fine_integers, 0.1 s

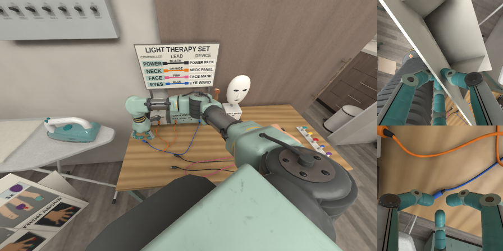R 582 -92 904, 6 3 -100, -80 60 -3, 23, tips 0 -20 133, 17 9 133, -17 9 133. L 345 427 1166, 4 1 -100, 94 34 4, 0, tips 0 9 145, 5 -4 145, -5 -5 145. Base. Head -35 48. Camera 91 -42 1482, 54 -39 -75, -57 -82 0
58210,-9209,90356,-13800,27471,64,2259,0,-1952,13301,1659,945,13278,-1680,945,13252,34529,42665,116567,17901,25512,446,0,0,871,14537,484,-443,14528,-484,-455,14529,0,0,0,-6118,8383

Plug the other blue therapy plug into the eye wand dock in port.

59074,-7886,90205,-14461,27134,19,2230,0,-1944,13300,1702,930,13256,-1680,941,13309,34519,42630,116665,17896,25496,485,2948,0,-1487,12968,-2258,1363,11985,2258,1352,11988,13,-2,2,-6116,8382
